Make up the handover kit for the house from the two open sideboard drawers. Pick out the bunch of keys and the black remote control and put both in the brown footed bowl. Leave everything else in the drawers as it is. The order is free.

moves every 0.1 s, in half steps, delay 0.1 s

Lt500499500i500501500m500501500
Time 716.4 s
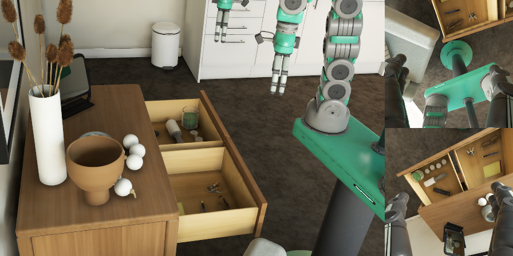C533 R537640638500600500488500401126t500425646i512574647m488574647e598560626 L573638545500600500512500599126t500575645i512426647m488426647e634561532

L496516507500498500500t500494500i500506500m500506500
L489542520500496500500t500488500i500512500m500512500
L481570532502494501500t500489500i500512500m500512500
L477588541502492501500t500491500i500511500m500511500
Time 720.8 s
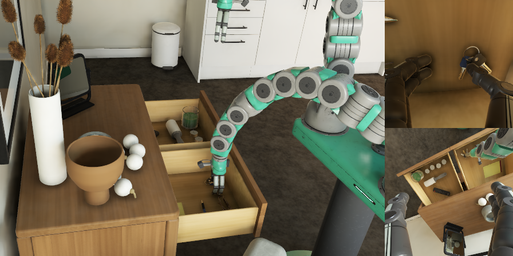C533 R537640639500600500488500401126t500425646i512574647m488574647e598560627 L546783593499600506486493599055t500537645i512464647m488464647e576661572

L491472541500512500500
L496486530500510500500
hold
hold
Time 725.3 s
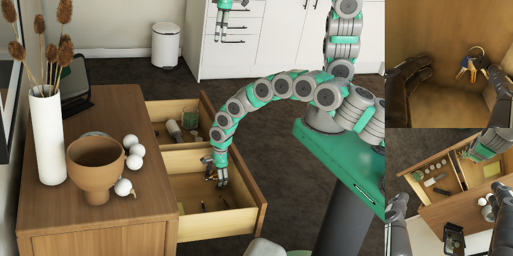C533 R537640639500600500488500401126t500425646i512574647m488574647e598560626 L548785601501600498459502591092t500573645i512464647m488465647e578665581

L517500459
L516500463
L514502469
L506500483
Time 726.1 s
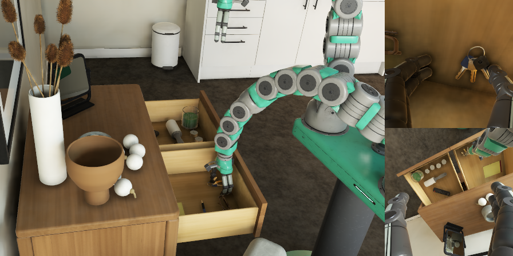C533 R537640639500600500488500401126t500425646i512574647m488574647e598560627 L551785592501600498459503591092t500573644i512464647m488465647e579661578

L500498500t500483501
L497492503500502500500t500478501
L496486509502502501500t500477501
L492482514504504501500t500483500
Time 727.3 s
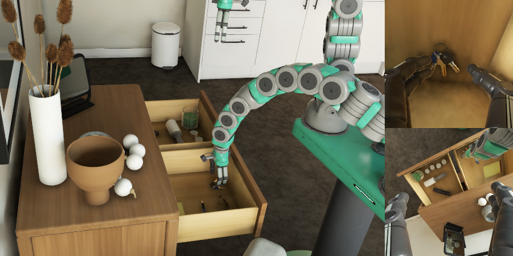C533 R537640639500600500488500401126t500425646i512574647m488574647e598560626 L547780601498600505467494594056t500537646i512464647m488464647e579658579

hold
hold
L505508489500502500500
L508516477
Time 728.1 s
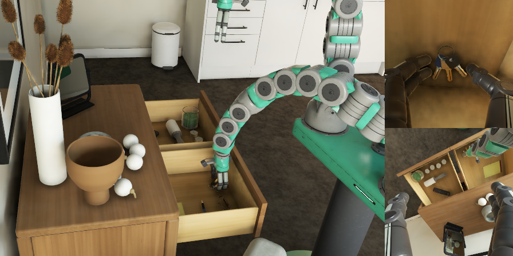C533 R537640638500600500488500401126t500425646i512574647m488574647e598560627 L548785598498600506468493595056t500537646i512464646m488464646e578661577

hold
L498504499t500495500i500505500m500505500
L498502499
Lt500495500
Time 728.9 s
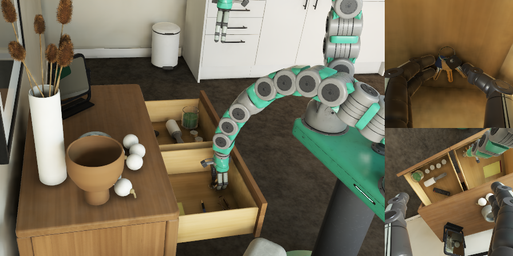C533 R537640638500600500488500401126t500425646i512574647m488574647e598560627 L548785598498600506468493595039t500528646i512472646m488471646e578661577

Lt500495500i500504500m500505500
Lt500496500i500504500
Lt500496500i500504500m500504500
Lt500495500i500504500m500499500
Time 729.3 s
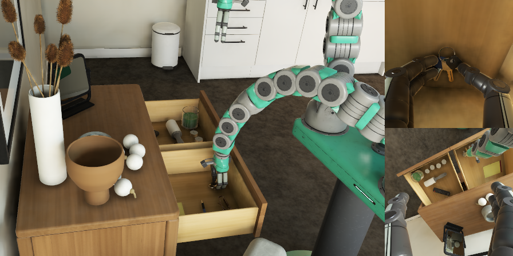C533 R537640639500600500488500401126t500425646i512574647m488574647e598560627 L548785598498600506468493595030t500522645i512476646m488475646e578662577

Lt500499500i500499500m500500501
Lt500495498i500503499m500504499
hold
Lt500494498i500505499m500506499
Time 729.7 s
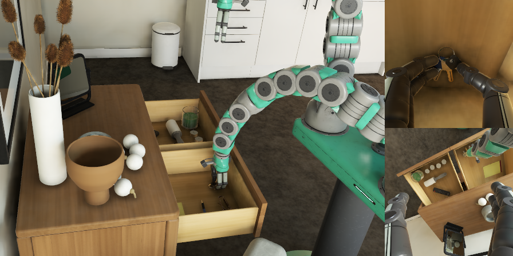C533 R537640639500600500488500401126t500425646i512574647m488574647e598560627 L548785598498600507468493595028t500521645i512477646m488476646e578661577

Lt500493498i500505499
Lt500492498m500506499
Li500506499
Lt500491497i500507498m500507498
Lt500490497m500508498
L502498501t500489496i500508498m500509498
L502480501
L500454500t500487495i500509497m500510497
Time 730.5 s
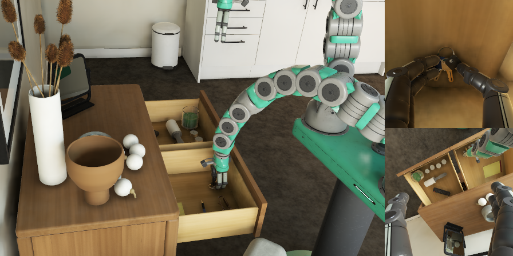C533 R537640639500600500488500401126t500425646i512574647m488574647e598560627 L548784598498600507468493595028t500521645i512477646m488476647e579660577

L498420499
L500400500t500485495i500511497m500511497
L502386501t500485494m500512496
L500382500t500484494i500512497m500513496
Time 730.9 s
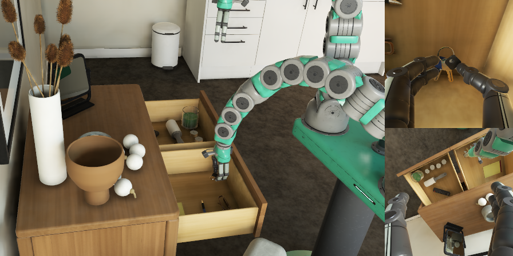C533 R537640639500600500488500401126t500425646i512574647m488574647e598560627 L547771598497600507468492595028t500521645i512477646m488476647e582649577

L497382497
L487382493498502501500t500482493i500514496m500514495
L476388481497504503500
L458394470498504508500t500481492i500515495m500515495
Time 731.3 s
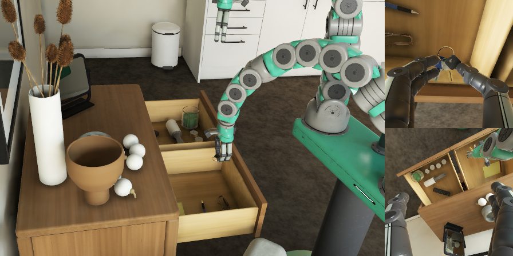C533 R537640639500600500488500401126t500425646i512574647m488574647e598560627 L546744597496600507469492595027t500521645i512477647m488476647e589626574

L445406457497504510500t500480492m500516495
L438414451497506512500t500479491i500516494m500517494e494448453
L430424444498506514500e488456449
L424432443498506516500t500477490i500517494m500518494e486464451
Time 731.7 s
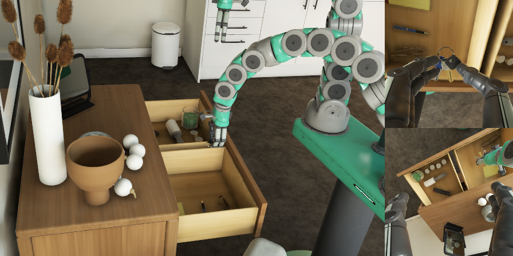C533 R537640639500600500488500401126t500425646i512574647m488574647e598560627 L536726589490599506472491596027t500521645i512477647m488476647e589617567

L422436442497506518500e487472455
L422436442497506518500t500476489i500519493m500519493
L422436442497506518500
L423436440495506517500
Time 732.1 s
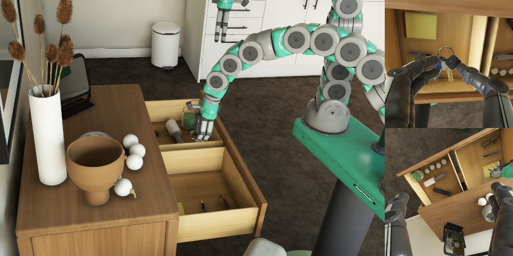C533 R537640638500600500488500401126t500425646i512574647m488574647e598560627 L520713577478597505478490597027t500521645i512477646m488476647e586610557

L423436440495506517500
L423436440497506520500
L423436440497506520500
L423438440495506517500
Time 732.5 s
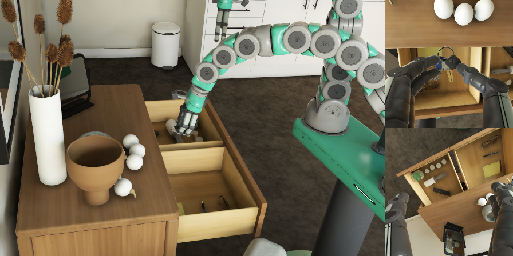C533 R537640639500600500488500401126t500425646i512574647m488574647e598560627 L502698564465594504484490598027t500521645i512477646m488476647e582606546

L421438440495506517500
L418438441497506520500
L417444437496506522500
L413452436494508521500
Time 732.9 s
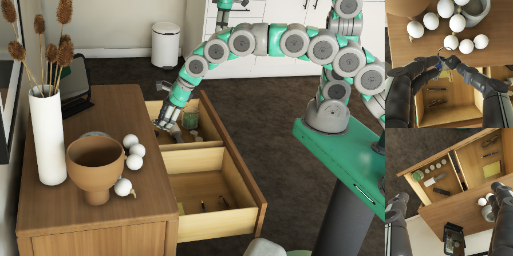C533 R537640639500600500488500401126t500425646i512574647m488574647e598560626 L485685551455589503489491599027t500521645i512477646m488476647e576607537

L412470434494508521500
L408482433494506523500
L407496430494506523500
L404506432494506523500
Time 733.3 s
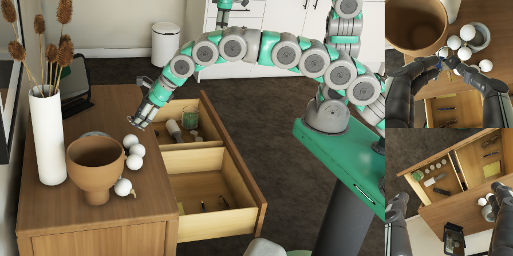C533 R537640639500600500488500401126t500425646i512574647m488574647e598560626 L467679537443582502495494600027t500521645i512477646m488476647e568615527

L407520430494506523500
L412524434494506523500
L422526444494506521500
L437524457495504517500
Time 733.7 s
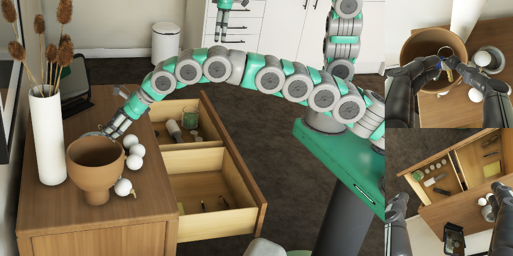C533 R537640638500600500488500401126t500425646i512574647m488574647e598560626 L450681525434575501500498600027t500521645i512477646m488476647e560627520

L463510476
hold
L498500501501500504500
hold
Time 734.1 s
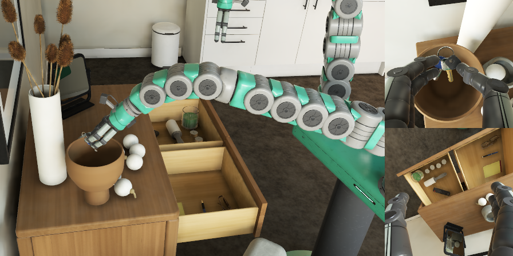C533 R537640639500600500488500401126t500425646i512574647m488574647e598560626 L442684519429570501501500600027t500521645i512477646m488476647e555638516

hold
hold
hold
L496520501
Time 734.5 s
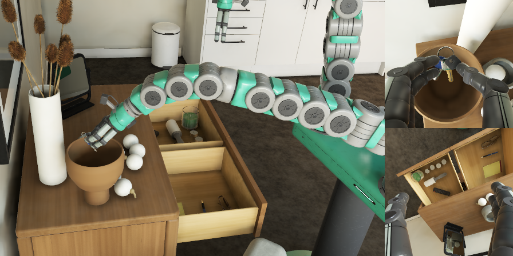C533 R537640638500600500488500401126t500425646i512574647m488574647e598560627 L442684519428570501501500600027t500521645i512477646m488476647e555636516

L492542500
L488566499
L488572499
L488574499
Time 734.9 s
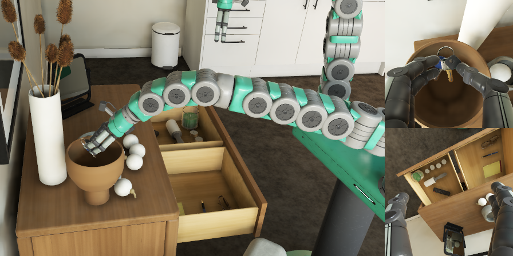C533 R537640639500600500488500401126t500425646i512574647m488574647e598560627 L440694519428570501501500600027t500521645i512477646m488476647e553644516

L490566499
L492554500
L494536500
L496518499
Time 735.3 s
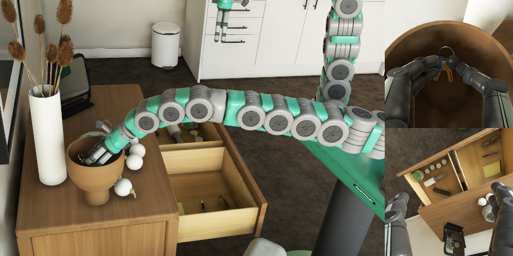C533 R537640639500600500488500401126t500425646i512574647m488574647e598560626 L438705519429570501501500600027t500521645i512477646m488476647e551651516

hold
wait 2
Lt500479491i500516494m500517494
Lt500491496i500507497m500507497
Lt500506500i500496500m500497500
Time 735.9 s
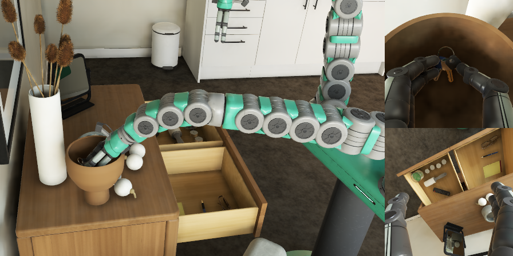C533 R537640639500600500488500401126t500425646i512574647m488574647e598560627 L438708518428570501501500600028t500521645i512477646m488476647e551653516

Lt500511500i500492500m500493500
Lt500512501i500491501m500491501
Lt500507500i500494500m500494500
Li500498500
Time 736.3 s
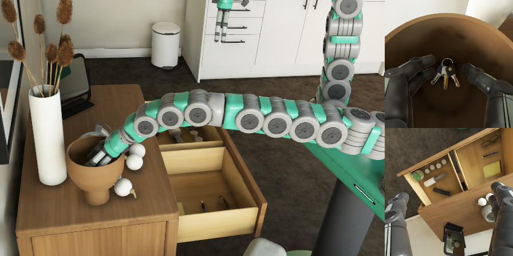C533 R537640639500600500488500401126t500425646i512574647m488574647e598560627 L438708518428570501501500600044t500531645i512470647m488470647e551653516

hold
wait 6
L502488501
L506468502
L510440501
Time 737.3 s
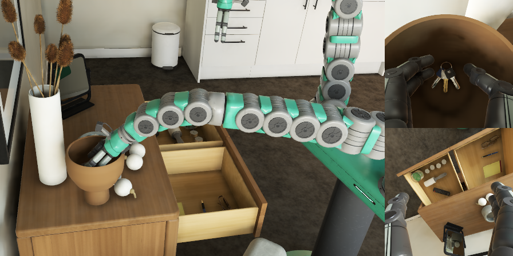C533 R537640639500600500488500401126t500425646i512574647m488574647e598560627 L438706518428570501501500600047t500532645i512469646m488469647e551653516

L514416502
L516408502
L514418502
L510442501
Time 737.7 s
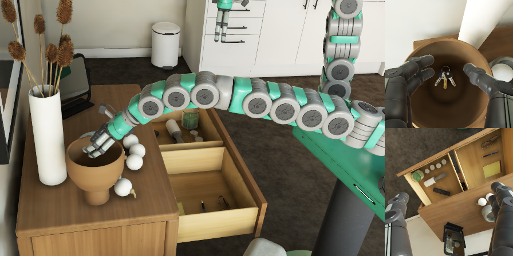C533 R537640639500600500488500401126t500425646i512574647m488574647e598560627 L441690519428569501501500600047t500532645i512469646m488469647e554641516

L504472499
hold
L500500500
hold
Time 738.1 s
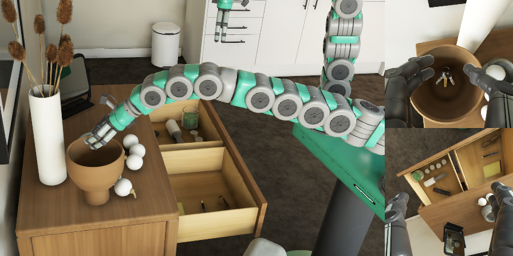C533 R537640639500600500488500401126t500425646i512574647m488574647e598560627 L442684519428570501501500600047t500532645i512469646m488469647e555637516

R495510503500506500500t500505500i500495500m500495500 L514496495501500498500
R487526509499514502500t500511500i500489500m500489500 L537490485502500494500
R481544516498524501500t500511500i500489500m500489500 L563482473500498492500
R474556522498532501500t500510499i500489499m500489499 L583474466501498488500
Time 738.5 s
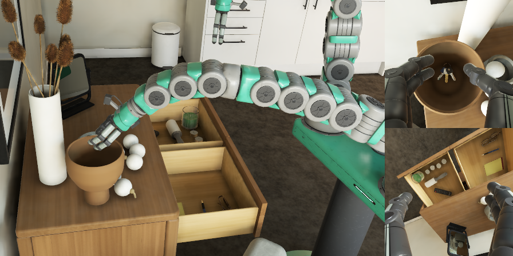C533 R536643640500600500482500402115t500433646i512565647m488565647e597561627 L446683517429571501501499600047t500532645i512469646m488469647e558631515

R469564523497538503500t500507500i500489500m500489500 L595474463502498484500
R471566523497538503500t500506500i500489500m500489500 L599472460503496482500
R471566523497538503500t500506500i500488500m500488500 L599472460503496482500
R471566523497538503500t500506500i500489500m500489500 L597472459503498482500
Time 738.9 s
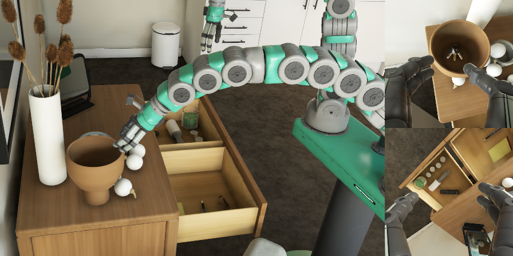C533 R530656644499600498457497410092t500443646i512552647m488552647e590566631 L466678509435576501499498600047t500532645i512469646m488469647e571611511

R469568525497538503500t500507500i500490500m500490500 L598474457503498480500
R469566525497538503500t500508500i500495500m500495500 L600472458501498482500
R471566523497540503500t500509500i500496500m500496500 L600474458501496482500
R469564523497540503500t500509500 L600472458501496482500
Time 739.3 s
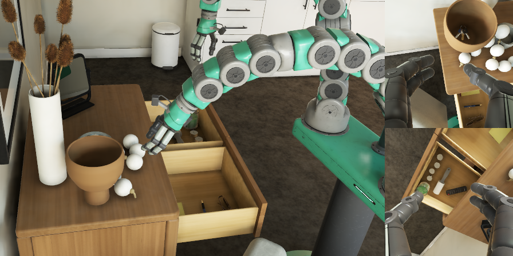C533 R523672650497600495432494427072t500453646i512541647m488541647e580574636 L489672500444583501496497600047t500532645i512469646m488469647e588594505

R471568525498538501500t500503500i500494500m500494500 L597472459503496480500
R469570525496538501500t500498500i500499500m500499500 L598472457503498482500
R471568523496538501500t500502500 L598476457503498482500
R471566523495538503500i500502500m500502500 L598472457501496482500
